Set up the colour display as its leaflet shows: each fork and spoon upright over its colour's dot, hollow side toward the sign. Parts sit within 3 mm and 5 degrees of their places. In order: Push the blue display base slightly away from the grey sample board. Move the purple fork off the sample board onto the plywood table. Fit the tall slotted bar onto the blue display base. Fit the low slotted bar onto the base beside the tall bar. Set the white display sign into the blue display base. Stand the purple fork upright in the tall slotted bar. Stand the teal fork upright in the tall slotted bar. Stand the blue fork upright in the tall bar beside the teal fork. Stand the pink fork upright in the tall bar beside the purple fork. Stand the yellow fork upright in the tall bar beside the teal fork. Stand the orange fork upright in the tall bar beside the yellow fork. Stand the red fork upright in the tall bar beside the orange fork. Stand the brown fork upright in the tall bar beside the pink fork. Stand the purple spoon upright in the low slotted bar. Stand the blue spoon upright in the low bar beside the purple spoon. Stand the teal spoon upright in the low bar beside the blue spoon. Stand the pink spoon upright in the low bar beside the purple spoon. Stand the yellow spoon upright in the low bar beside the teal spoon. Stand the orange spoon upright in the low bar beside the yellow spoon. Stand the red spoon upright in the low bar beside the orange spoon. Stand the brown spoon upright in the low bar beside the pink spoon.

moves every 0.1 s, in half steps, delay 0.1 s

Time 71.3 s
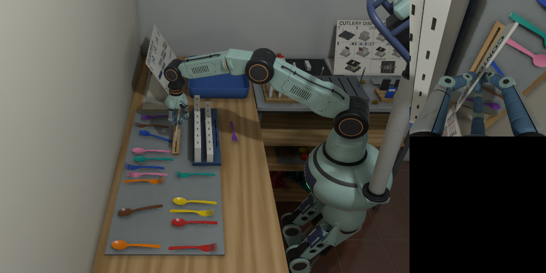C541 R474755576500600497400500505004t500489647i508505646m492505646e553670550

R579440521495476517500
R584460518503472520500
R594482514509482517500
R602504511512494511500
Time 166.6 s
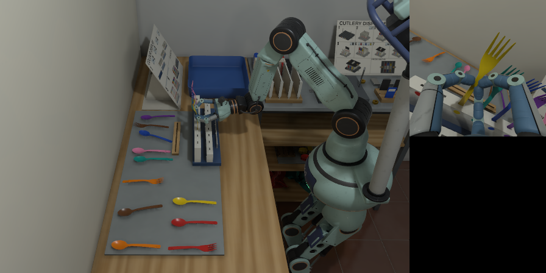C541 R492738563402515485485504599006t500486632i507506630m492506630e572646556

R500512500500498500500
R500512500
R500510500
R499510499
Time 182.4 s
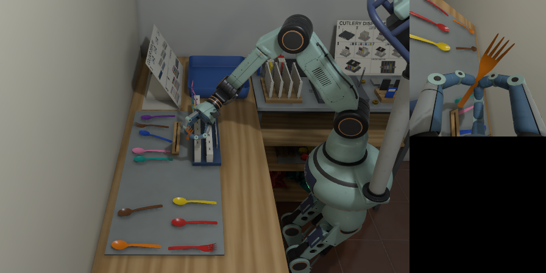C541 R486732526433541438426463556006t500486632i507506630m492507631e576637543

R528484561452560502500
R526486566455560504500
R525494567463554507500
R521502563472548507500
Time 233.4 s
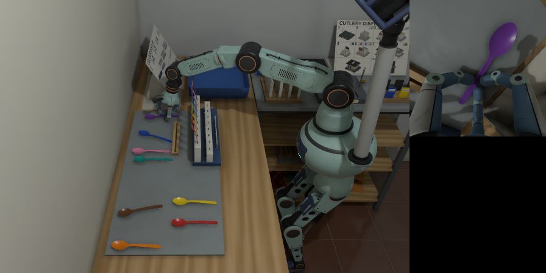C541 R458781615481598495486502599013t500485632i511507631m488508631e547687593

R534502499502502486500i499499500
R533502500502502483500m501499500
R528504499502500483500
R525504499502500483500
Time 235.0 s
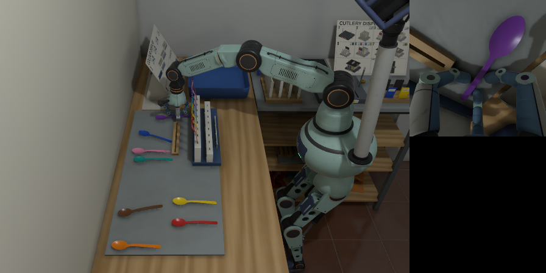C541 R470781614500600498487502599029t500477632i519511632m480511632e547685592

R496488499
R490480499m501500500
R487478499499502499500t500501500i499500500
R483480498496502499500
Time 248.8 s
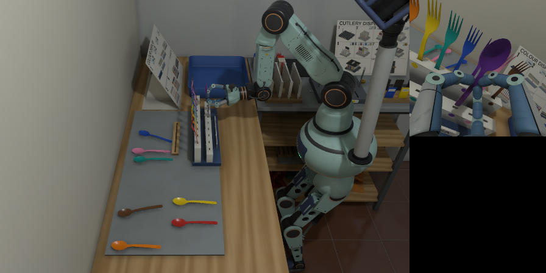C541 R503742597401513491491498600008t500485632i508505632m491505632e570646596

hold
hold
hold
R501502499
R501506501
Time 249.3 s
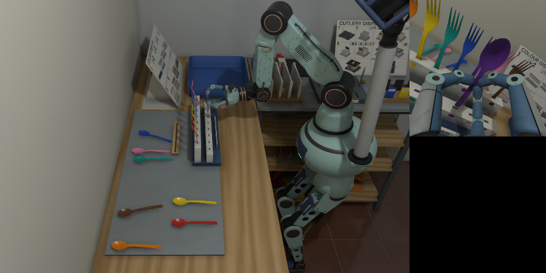C541 R503742597401513491491498600007t500485632i508505632m491505632e569647596

R501508501
R500508500
R500506500
R500504500
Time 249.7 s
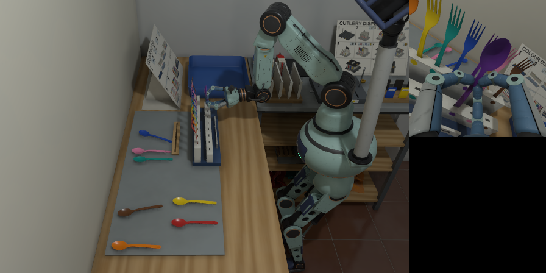C541 R503743597401513491490498600007t500485632i508505632m491505632e568649597

R500504500
R500504500
R500504500
R500506500
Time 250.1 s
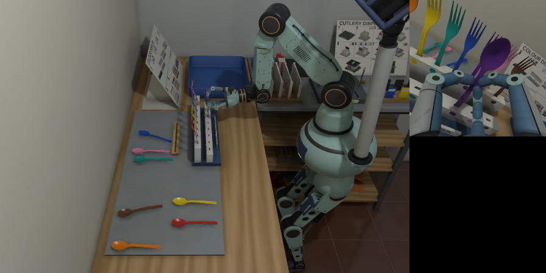C541 R503744597401513491490498600007t500485632i508505632m491505631e567649597

R500500500
hold
hold
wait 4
R500498500
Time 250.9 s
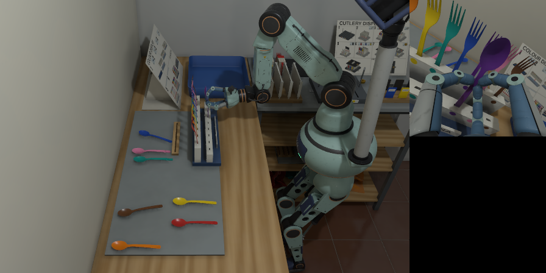C541 R503744597401513491490499600007t500485632i508504632m491505631e567649597

R500494500
R499494499
hold
R497500500
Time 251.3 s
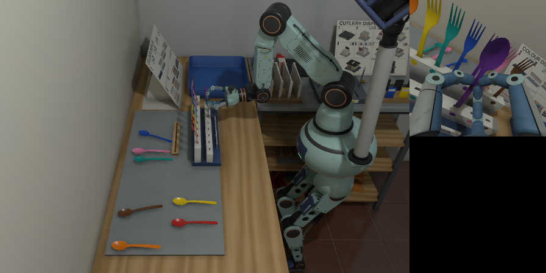C541 R503744597401513491491499600007t500485632i508504632m491505631e568649597

R497502500
R500504500
R501506499
hold
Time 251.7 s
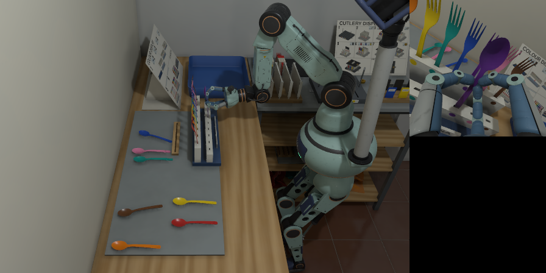C541 R503744597401513491490498600007t500485632i508504632m491505631e568649597

R500504500
R500504500
R500506500
R500508500
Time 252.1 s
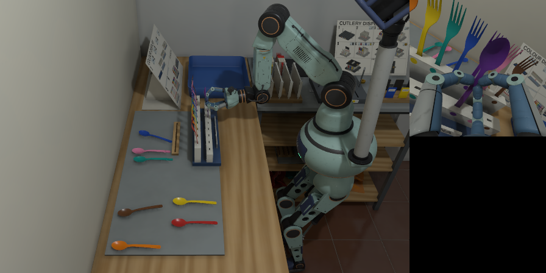C541 R503745596401513491490498600007t500485632i508504632m491505631e567650597

R500510500499502501500
R500512500t500507496i498495497m500497499
R500512500501502501500
R500510500501502501500
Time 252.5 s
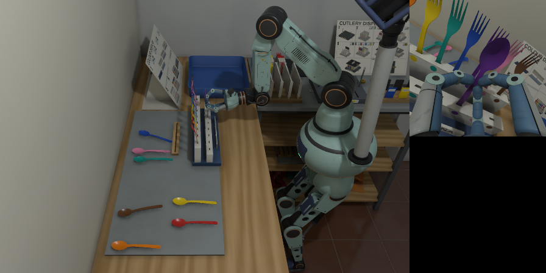C541 R503747596401513492491499600007t500485632i508504632m491505631e565652598

R500512500
R500512500
R500512500
R500510500499502501500
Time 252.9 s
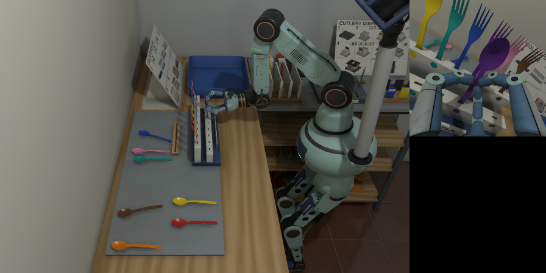C541 R503750596401512492492498600007t500485632i508504631m491505631e563655598

R500512500
R500512500
R500508503
R500504503
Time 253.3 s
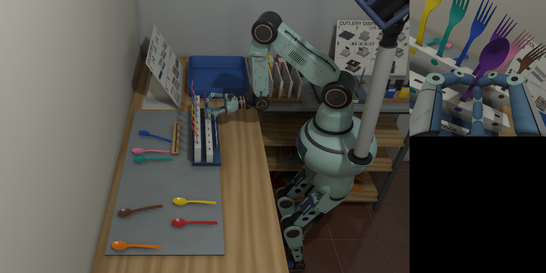C541 R503752597401511493493499600007t500485632i508504632m491505631e561658598

R500504500
R500504500
R500504500
hold
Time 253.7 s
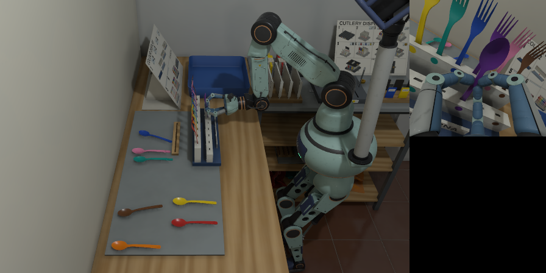C541 R503753597401511493493499600007t500485632i508504632m491505631e561659599

hold
R500500500
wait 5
Rt500504498i499498499m500498500
Rt500501500i500499500m500499500
Rt500498500i502501500m498501500
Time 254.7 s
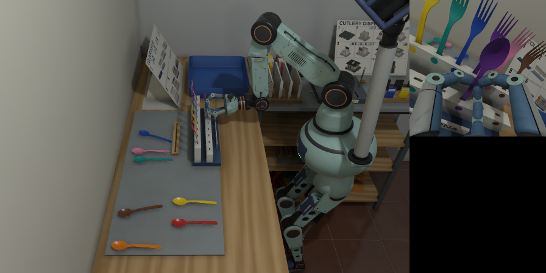C541 R503753597401512493493499600008t500485632i508505632m491505631e561659599

Rt500496500i504502500m496502500
Rt500493499i509505500m492504500
Rt500493500i509505500m491505500
Rt500498500i506503501m494503501
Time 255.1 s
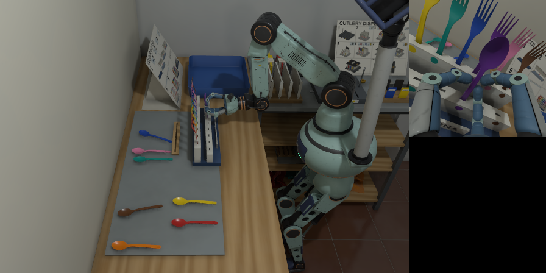C541 R503753597401512493493499600019t500479632i513508632m486508631e561659599

Rt500502500
Rt500503500
hold
hold
R513498501
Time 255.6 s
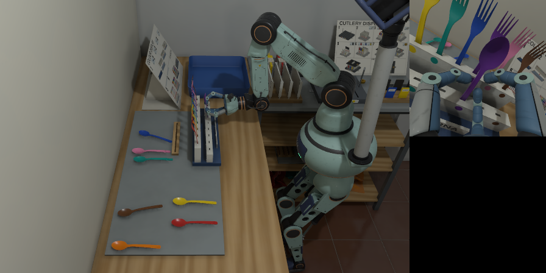C541 R503753597401511493493499600025t500479632i518510633m482510632e561659599

R527492501497498500500
R534482496487494502500
R535470489475490504500
R528454482459482506500
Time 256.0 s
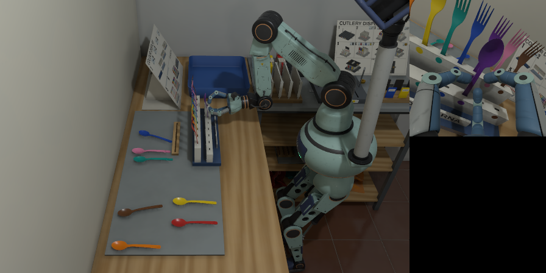C541 R508751596401511491491503600025t500480632i518510633m482510632e563658601

R519442474445474506500t500498500i501501500m499501500
R508434471436466504500
R498432470436458501500
R485430472439452498500
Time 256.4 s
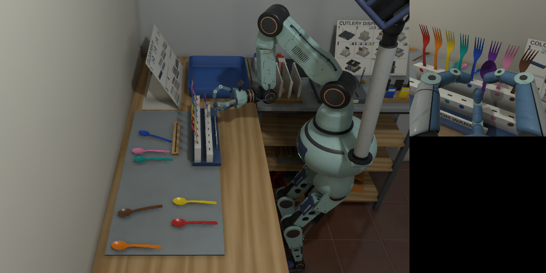C541 R512739591404500472474539589027t500478632i518510633m481511632e569652605

R475430477445446492500
R463430481456440483500
R453434483467438474500
R446440482479438464500
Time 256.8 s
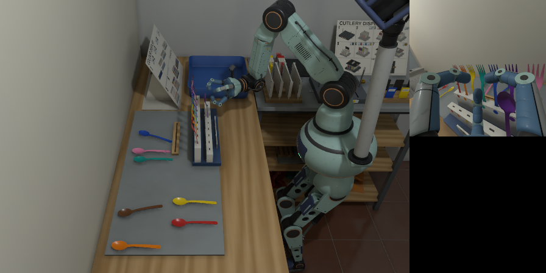C541 R507723584422487439450570550028t500478632i519511633m481511632e573648605

R440446482491442454500
R434456482505452445500
R431466483516464439500
R429476485528478435500
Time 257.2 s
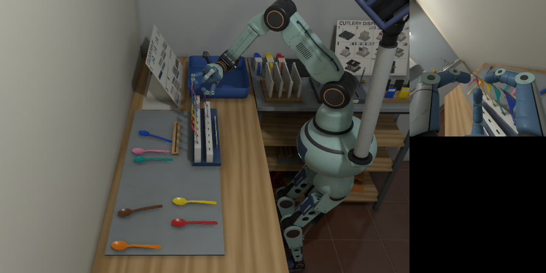C541 R495712580452503412462589523028t500478632i519511633m481511632e573646602

R423486486537490436500
R419500484545502440500
R417518486552512447500
R416540487561518455500
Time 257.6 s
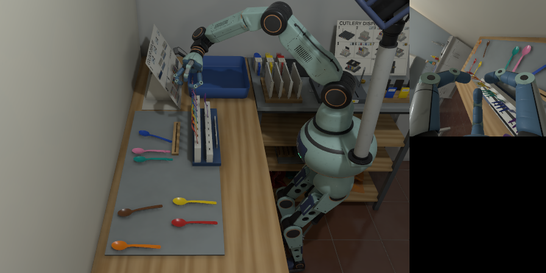C541 R480711577473543414502590544028t500478632i519511633m481511632e568648596

R418562489565522465500
R423584491564520475500
R433602492562518484500
R449616493556512490500
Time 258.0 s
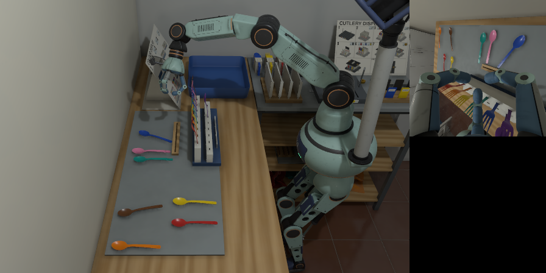C541 R462724576482583447532556576028t500478632i519511633m481511632e557659587

R463622493551506490500
R474628495546502491500
R483628495544498494500
R490618493534496496500
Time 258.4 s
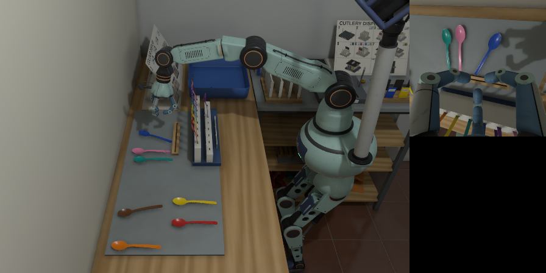C541 R453750576487598483539521589028t500478632i519511633m481511632e547676577

R494604495525496496500
R500576497515498498500
R503550500
R503524500
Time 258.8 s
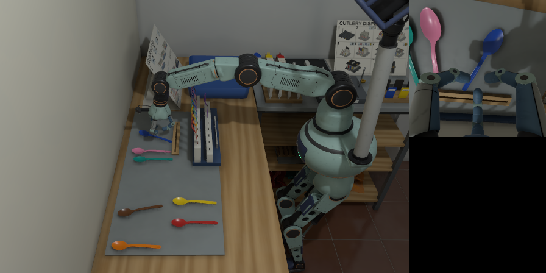C541 R452772575490599502538502593028t500478632i519511633m481511632e543690571

hold
hold
hold
hold
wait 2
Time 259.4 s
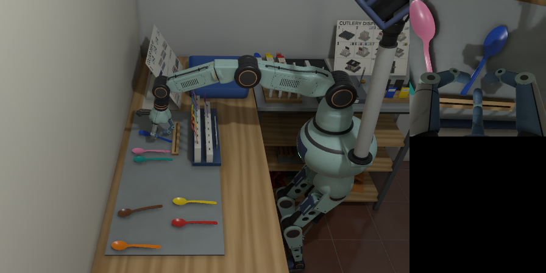C541 R452775575490599502538502593028t500478632i519511633m481511632e542691571

R500512500
R500522500
R500524500
R500518500
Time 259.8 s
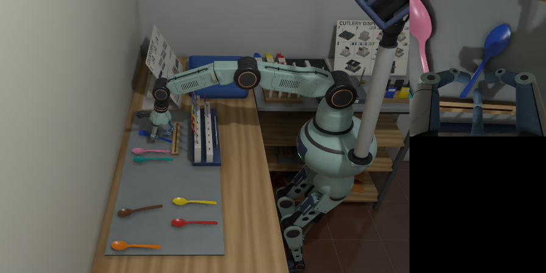C541 R452778575490599502538502593028t500478632i519511633m481511632e542692571

R501516499
R500512500t500506500i496497500m504498500
R500508500
R500504500i496497500m504498500
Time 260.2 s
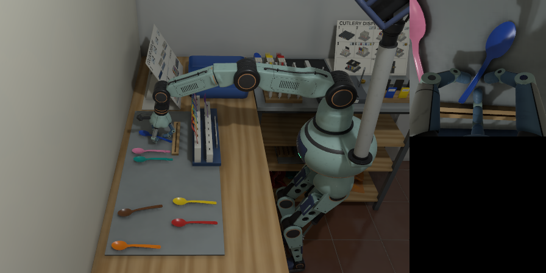C541 R452780575490599502538502593027t500479632i518511633m481511632e542694571

Rt500499500i499500499m500499500
Rt500501499i496498498m503498499
Rt500503498i494497496m505497497
hold
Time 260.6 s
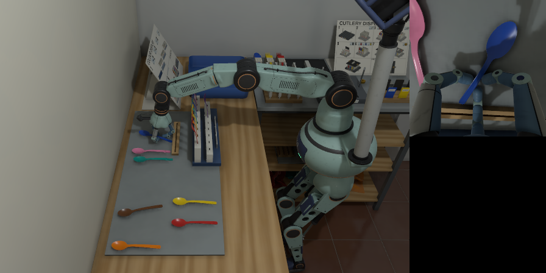C541 R452781575490599502538502593017t500483632i514508632m485509632e542694571

R500500500500508500500t500503499i496498498
R503500500500518500500t500503499
R504500498500524500500i499499500
R506500497500530500500t500504498i499498500m501497499
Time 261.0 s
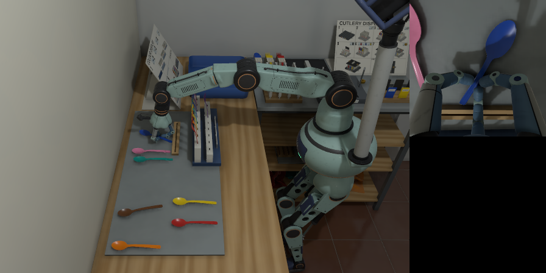C541 R453781575490599503546502589011t500484632i510506630m489508630e542694570

R507500498500534500500m501497500
R507500498499538499500i500498500
R507502498497540497500t500503499m500497500
R507502498497540497500t500502499i501499501m499498500
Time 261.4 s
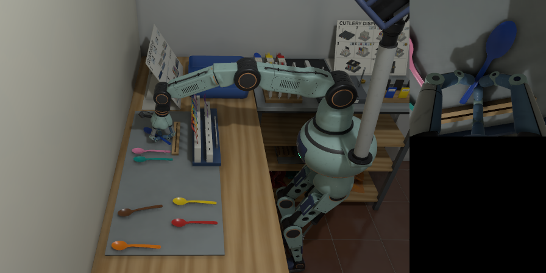C541 R454781575492600505567502574011t500485632i510506630m489508631e542693570

R508502497497540497500i502500501
R508502497496538496500t500501499i502501502m498498501
R506502497494536497500
R504502498494532497500t500501500i501501501m498499501
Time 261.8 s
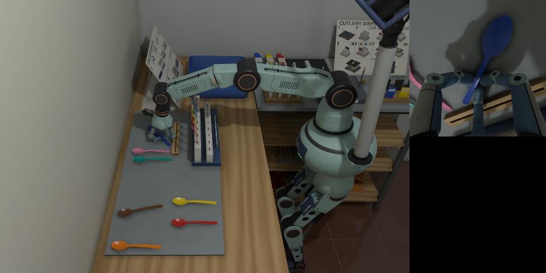C541 R456781574496600504586502551013t500484632i511506632m489508631e542694569

R504502498494526497500
R504502498496520499500
R503502500499512499500
Rt500501500
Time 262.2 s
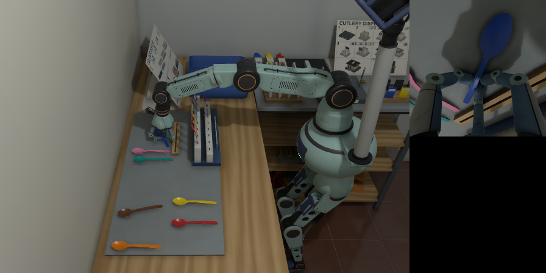C541 R457781574497600501594502535014t500484632i512507632m488509632e542695570

Rt500499500i502501500m497499501
Rt500496500i505503500m495501501
Rt500495500i507504500m493502501
Rt500495500m493502501
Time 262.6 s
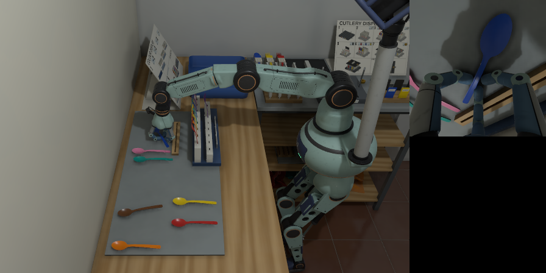C541 R457781574498600501594502534018t500481632i515508632m487509632e542695570

Rm494502501
Rm495502501
Rm495502501
R500500500
R500494500m497502502
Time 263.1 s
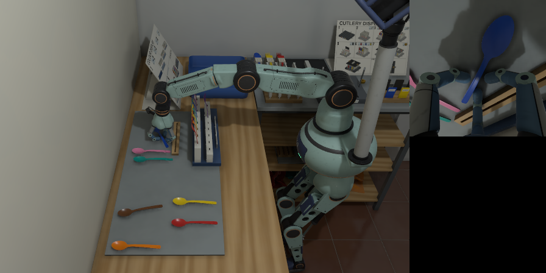C541 R457781574498600501594502534029t500477632i519511632m480511632e542695570

R499488501t500501500
R496482507499500501500
R495478511497500503500m502499500
R493478516497500503500
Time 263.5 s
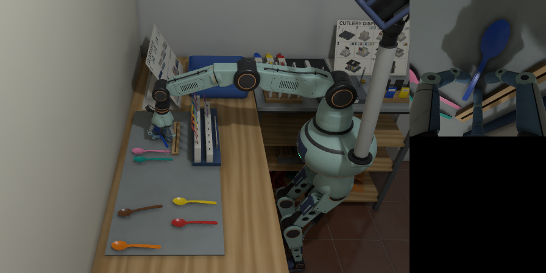C541 R456778575497600501594503534030t500478632i519511632m478512633e542694571

R493482516497500503500
R495490514
R496494513499500501500
hold
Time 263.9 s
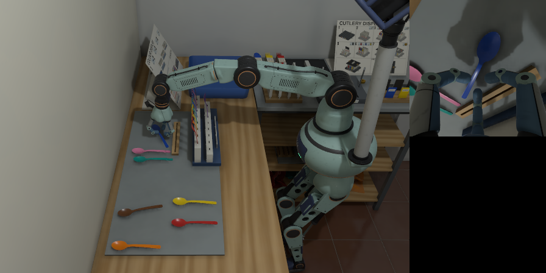C541 R455775578495600499594505534028t500478632i519511632m480511633e542693573

hold
hold
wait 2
R499506499499494499500
R499512499499488499500
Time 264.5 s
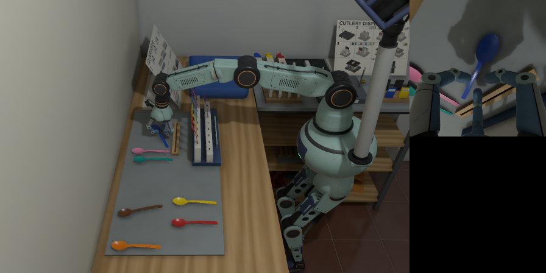C541 R455775578495600499594505534028t500478632i519511632m480511633e542693573

R499514499500486500500
R499512499500486500500
R499516499
R499518499
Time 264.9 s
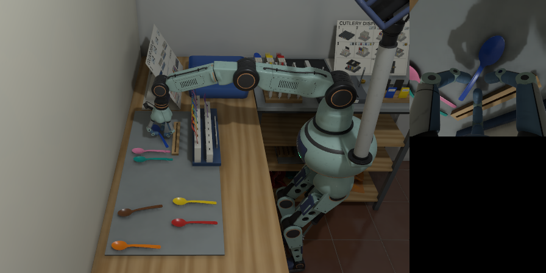C541 R455777578496600498590505543028t500478632i519511632m480511633e542696574

R500514500
R500510500t500504500i496498500m505497499
R500508500
Rt500504500
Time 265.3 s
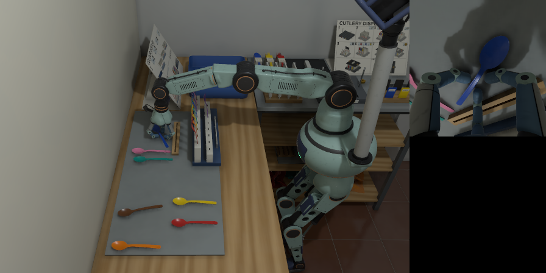C541 R454781578496600498590505544027t500479632i519511632m481511633e541699574

R500502500t500504500i496498500m504498500
Ri496498500m504498500
Rt500503500
Rt500504500i496498500m504498500
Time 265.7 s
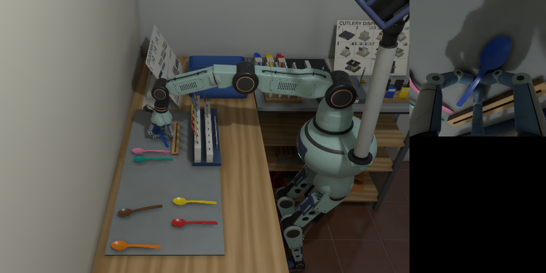C541 R454781578496600498590505544016t500484633i514508632m486508632e541699574

Rt500499500i496498501m499500501
Ri496497501
Rt500502499i499499499m502499499
Rt500505497i498498497m505497497
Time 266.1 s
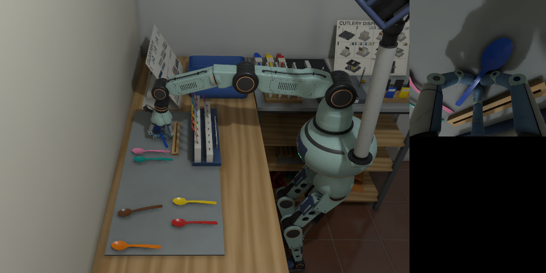C541 R454781578496600498590505544013t500484633i510507633m488507633e541699574

Rt500507496i497497495m507496495
Ri496497496
R500496500m504496497
R500490500i497497499m502497499
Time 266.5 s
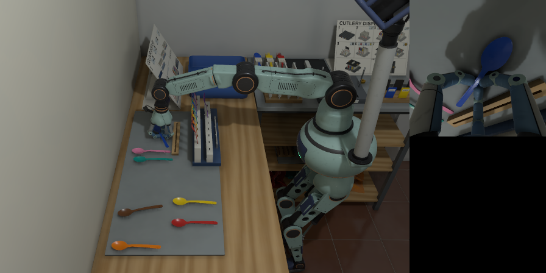C541 R454781578496600498590505544008t500486632i509506630m492506630e541699574

R500484500i498497499
R500480500
R500476500
R500476500
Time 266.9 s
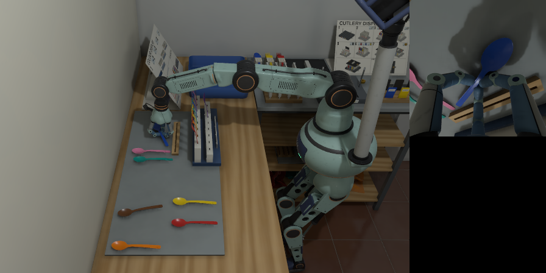C541 R454778578496600498590505544007t500486632i508506631m492506631e542697574

R500486500
R500496500t500506497i498496498m501496498
hold
hold
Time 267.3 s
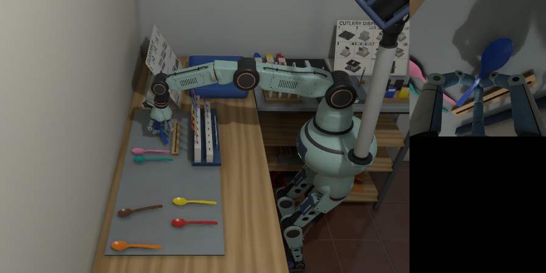C541 R454775578496600498590505544007t500486632i508506631m492506631e542695574

R500484500500498503500
R497462500
R491436497503498511500
R489422495503494520500
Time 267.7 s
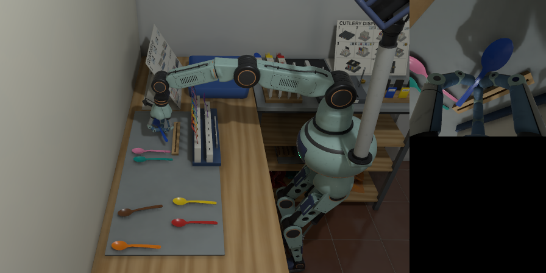C541 R454771578495600498589506545007t500486632i508506631m492506631e542692573

R493410490505492530500
R498412490505490535500
R507410490507490539500
R512410490509490544500i499496499m501496499
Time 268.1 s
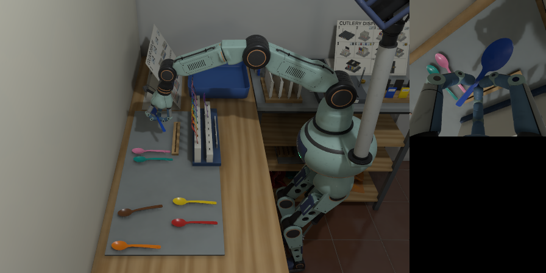C541 R452753576475597500584522550007t500486632i508506631m492506631e550667572

R518410487507490548500
R522410485506488552500
R529410486507488554500
R536416490509490555500
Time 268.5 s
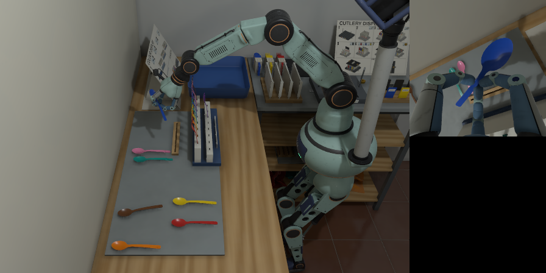C541 R454733574442581503567546558008t500486632i508506631m491506631e568642569

R549416491510488556500
R562418489513486559500
R576424489516484559500
R585434491520484554500
